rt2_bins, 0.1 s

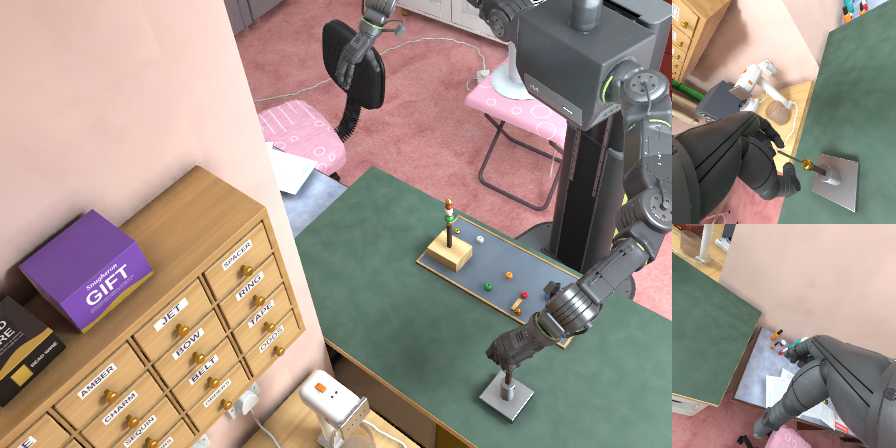R 456 -349 316, 0 0 -100, 100 0 0, 81, tips 13 -10 103, 18 89 104, 3 90 105, -11 90 102, -24 88 86. L 652 445 186, 0 0 -100, -89 45 0, 12, tips 14 -22 91, 14 -56 92, 5 -37 62, -8 -34 55, -18 -33 50. Base. Camera 1162 920 1433, -26 -60 -76, -83 53 -14

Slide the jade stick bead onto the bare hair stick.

0 128 128 128 128 128 128 0 128 128 128 128 128 128 128 128 128 128 128 128 128 128 128 120 116 125 128 128 124 201 128 128 128 128 128 128 128 128 128 128 128 128 128 128 128 128 128 128
